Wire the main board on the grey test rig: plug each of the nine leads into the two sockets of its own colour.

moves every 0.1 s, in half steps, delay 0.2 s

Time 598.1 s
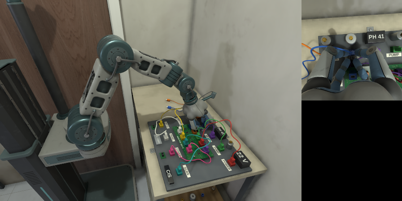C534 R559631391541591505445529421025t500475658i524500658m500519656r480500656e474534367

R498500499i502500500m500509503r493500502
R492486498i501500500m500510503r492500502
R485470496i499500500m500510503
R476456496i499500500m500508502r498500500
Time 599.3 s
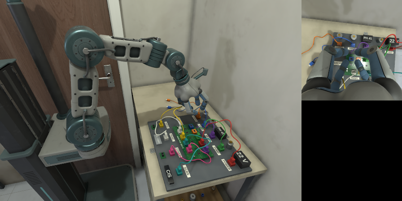C534 R547600392544589509477521405032t500474658i525500657m500525658r474500658e454525359

R490488520460414503500
R492492521462414504500
R494494521462414502500
R495494526462412502500
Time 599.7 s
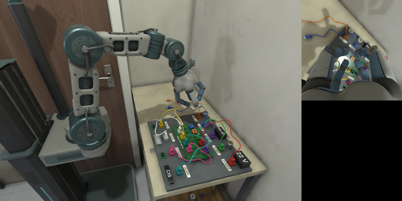C534 R545598395538592508530496405032t500474658i525500657m500525658r474500658e456525361

R494492528463410504500
R494492529465410505500
R496494530467412505500
R495494534470410504500
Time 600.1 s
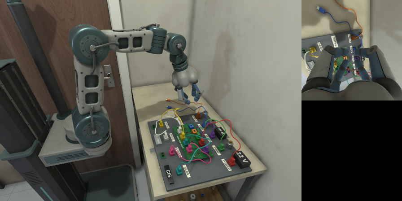C534 R544596402531595506585475454032t500474658i525500657m500525658r474500658e459525365

R494494536472410505500
R492496535474408505500
R490498537476408506500e524510519
R489496539476408506500
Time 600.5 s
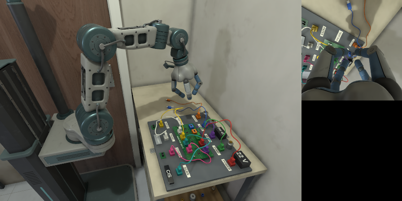C534 R542595408525597505596474512032t500474658i525500657m500525658r474500658e463525369

R487498538478408506500t500498500i502500500m500502500r498500500
R488506542483408510500
R487516540487406511500
R487524534492406512500
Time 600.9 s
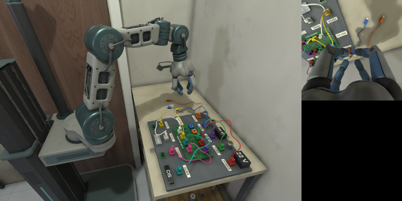C534 R539595416517598504567485573034t500473658i526500657m500526658r473500658e468527374

R487532534496406513500
R487536532502408515500
R487536534506406514500
R483536531509406513500
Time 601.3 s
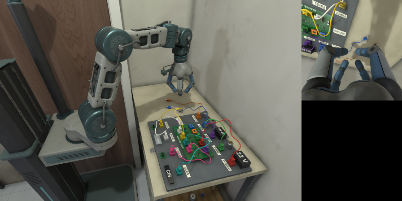C534 R536602424501600509498491600036t500472658i527500657m500527658r472500658e475530378

R482536528513408512500
R482538526518408511500
R483540524520408510500
R481542524525410509500e558540514
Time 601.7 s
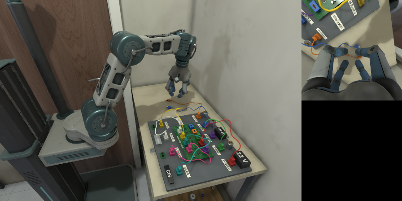C534 R532609430487598513443482580036t500472658i527500657m500527658r472500658e485535381

R480542521529410508500
R481542517531412507500
R483542518534412505500
R483544516538414504500e547534519
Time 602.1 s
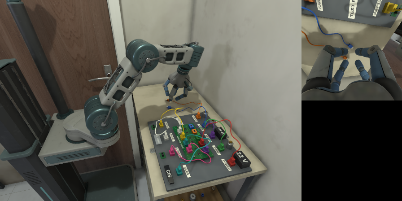C534 R527617434471594518409468524036t500472658i527500657m500527658r472500658e496543384

R486542513538420504500e538524521
R492524508527450501500
R497508503
hold
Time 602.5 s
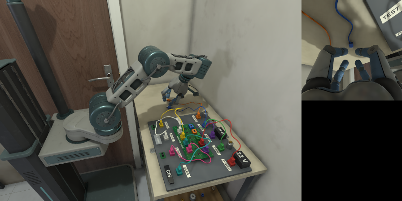C534 R524625437458588521412467465036t500472658i527500657m500527658r472500658e504549388

R500500500500500500500
hold
hold
hold
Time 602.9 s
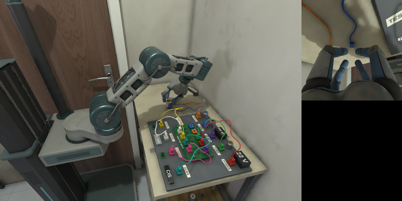C534 R524625437458588521412467465036t500472658i527500657m500527658r472500658e504549388

R500514500504500509500
R500528500509500519500e537518516
R501532502508502517500
R498524501506500510500
R498518499e508508502
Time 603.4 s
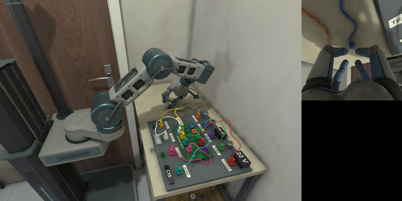C534 R524630438450583525416460464036t500472658i527500657m500527658r472500658e509552390

R500518500t500506500i495500500m500494500r506500500e501500502
R499516502
R501510498t500505500i495500500r506500499
R501510498t500501500i499500500m500497499
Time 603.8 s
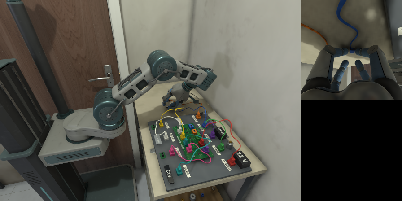C534 R524633438448582526417459463030t500476658i525500657m500525658r475500658e510553390

Rt500501499i498500499m500496498r505500498
R500510500r504500498
hold
hold
